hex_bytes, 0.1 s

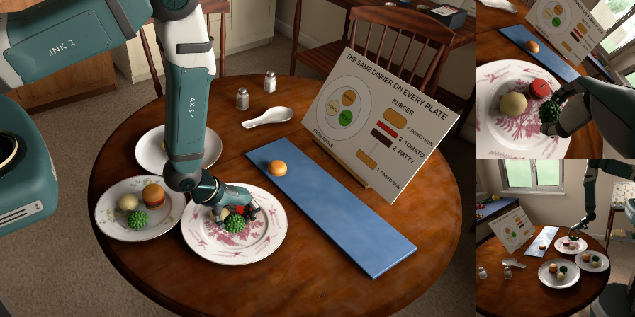R -8 753 642, 0 100 0, 93 0 36, 47, tips 15 15 124, 25 77 125, 7 77 125. Base. Camera 817, 0 65 76, 100 0 0

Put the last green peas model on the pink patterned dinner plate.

7FD7FB812800800800A968008008007F28058008027FF80C800800800
